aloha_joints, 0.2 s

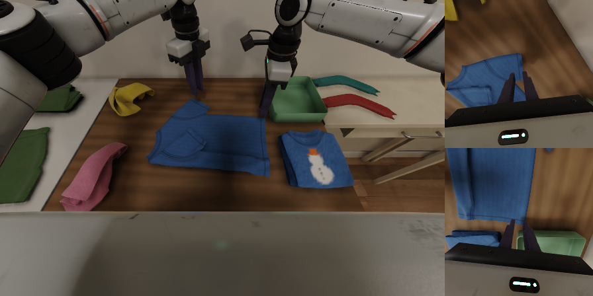R joints 95 29 -91 84 95 -92 -28, 514 -137 71, -2 0 -100, 99 -12 -2, 22. L joints 95 8 -92 47 95 -93 -86, 603 93 79, 0 0 -100, 82 -57 0, 22. Torso joints 269. Base. Head 0 58. Camera 138 0 424, 53 0 -85, 0 -100 0
[1.663, 0.143, -1.606, 0.817, 1.659, -1.619, -1.498, 0.17, 1.662, 0.500, -1.596, 1.458, 1.665, -1.605, -0.492, 0.18, 0.269, 0.000, 0.000, 0.000, 0.002, 1.017]

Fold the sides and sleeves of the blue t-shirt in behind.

[1.663, 0.143, -1.606, 0.817, 1.658, -1.619, -1.498, 0.17, 1.662, 0.500, -1.596, 1.459, 1.664, -1.604, -0.492, 0.18, 0.269, 0.000, 0.000, 0.000, 0.002, 1.018]
